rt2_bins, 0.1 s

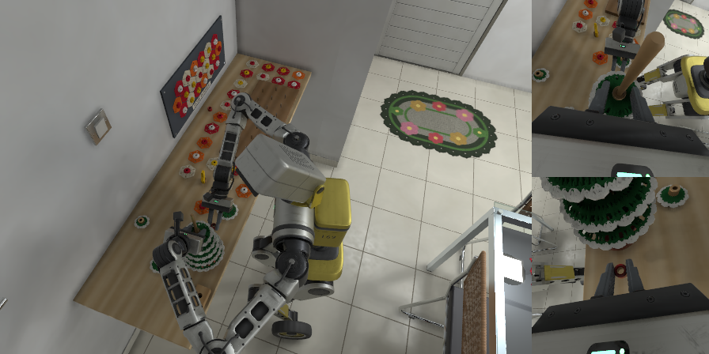R 338 -25 56, 12 70 -71, 99 -17 0, 20. L 359 86 240, -15 -69 -71, -98 22 0, 37. Base. Camera 127 577 1288, 2 -57 -82, -100 -7 3

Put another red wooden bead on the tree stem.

0 129 130 147 128 128 129 210 131 143 130 128 128 128 169 128 128 128
